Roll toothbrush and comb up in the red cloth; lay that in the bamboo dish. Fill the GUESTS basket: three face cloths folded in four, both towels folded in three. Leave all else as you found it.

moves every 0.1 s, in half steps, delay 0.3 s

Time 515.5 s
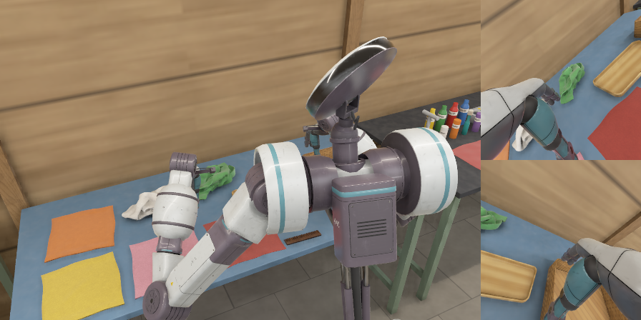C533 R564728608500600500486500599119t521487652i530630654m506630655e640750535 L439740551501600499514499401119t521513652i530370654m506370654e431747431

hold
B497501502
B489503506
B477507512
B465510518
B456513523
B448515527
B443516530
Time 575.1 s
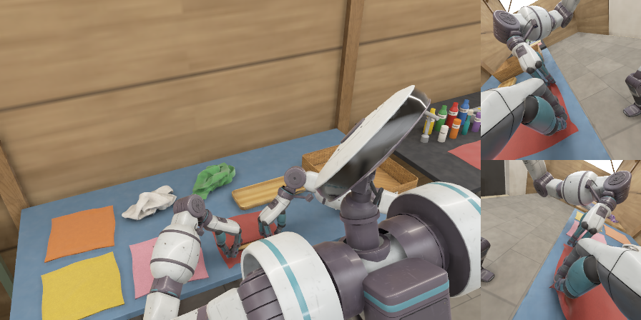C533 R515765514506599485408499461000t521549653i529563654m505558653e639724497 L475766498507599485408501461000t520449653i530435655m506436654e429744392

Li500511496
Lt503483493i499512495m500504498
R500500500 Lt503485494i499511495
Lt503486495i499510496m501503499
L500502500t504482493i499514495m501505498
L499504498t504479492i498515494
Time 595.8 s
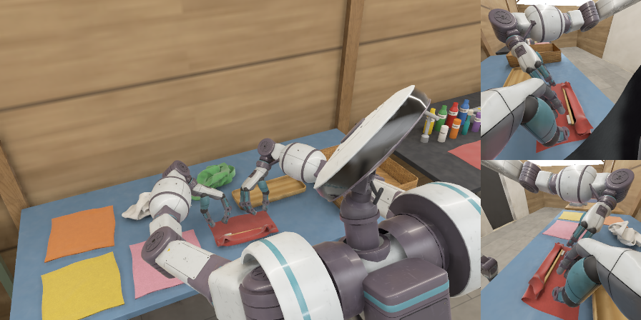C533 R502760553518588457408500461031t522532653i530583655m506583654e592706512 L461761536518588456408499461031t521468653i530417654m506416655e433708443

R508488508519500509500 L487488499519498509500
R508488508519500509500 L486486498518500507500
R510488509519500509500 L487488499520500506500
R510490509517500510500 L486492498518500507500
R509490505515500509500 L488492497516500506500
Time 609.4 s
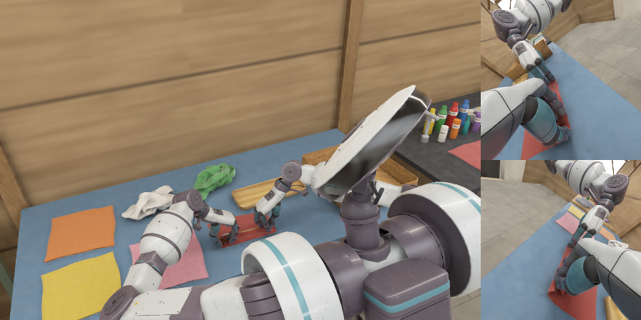C533 R510768535500600499408499461000t518553653i530561654m505562654e635717503 L469771519501600501408501461024t522466653i530421655m506423655e414722403

Rt507532485 Lt500496500i500509499m500506500
Lt500495500i500508499m500506500
Lt500495500i500505499m500506499
Lt500495500i500500499m500506499
Lt500495500m500506500
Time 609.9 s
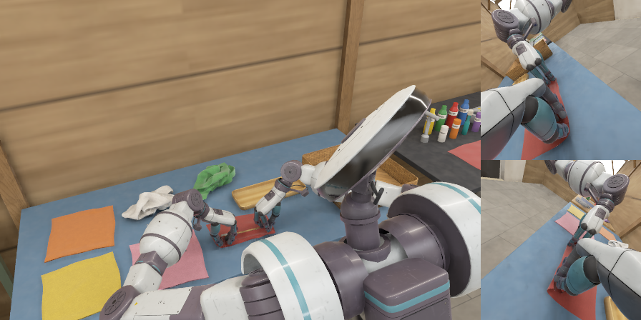C533 R510768535500600499408499461000t518553653i530561654m505562654e635717503 L469771519501600501408502461010t521460653i530429655m506430655e414722403

Lt500495500m500505500
Lt500495500
Lt500494500m500501499
Lt500493499
Lt499493499
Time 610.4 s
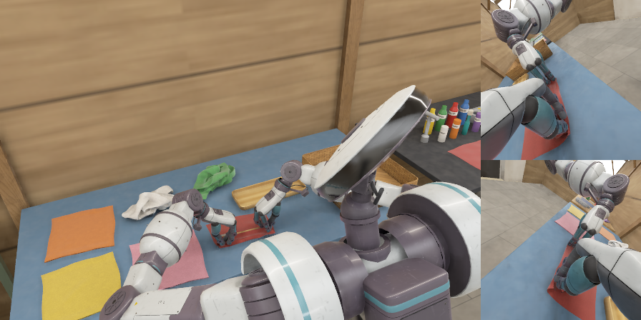C533 R510768535500600499408499461000t518553653i530561654m505562654e635717503 L469771519501600501408501461000t522454654i530430654m505437655e414722403

Lt500496499i500502500m501503499
Lt501484494i500510496m501507497
Lt503473488i499518493m501511495
Lt504470485i499520491m501512494
Lt504472486m501509495
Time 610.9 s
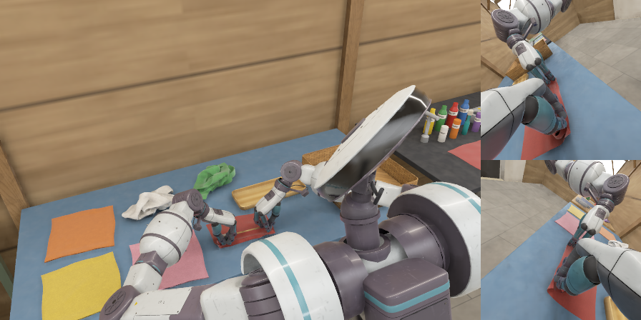C533 R510768535500600499408499461000t518553653i530561654m505562654e635717503 L469771519501600501408501461000t522447653i530430655m506437655e414722403

hold
hold
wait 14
R496496500
R491490500
R485490496
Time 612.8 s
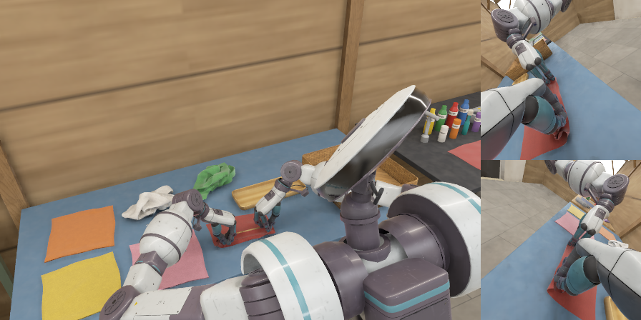C533 R510768535500600499408499461000t518553653i530561654m505562654e635717503 L469772518501600501408501461000t522443652i530432654m507442653e414722403

R480492494502500499500
R475496493
R474500492
R479508492
R484510494
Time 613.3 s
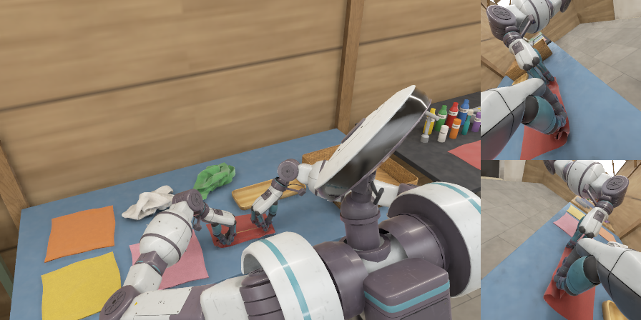C533 R507766534500600500408500461000t518553653i530561654m505562654e632717503 L469772518501600501408501461000t522443651i530432654m507442653e414722403

R492512497
R497512499
hold
hold
hold
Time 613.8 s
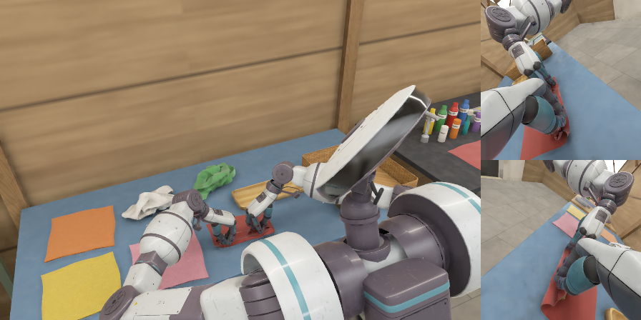C533 R502769532500600500408500461000t518553653i530561654m505562654e628718504 L469772518501600501408501461000t522443651i530432654m507442653e414722403

hold
hold
R500504500
R500508500
R500508500
R500500500 L500500500
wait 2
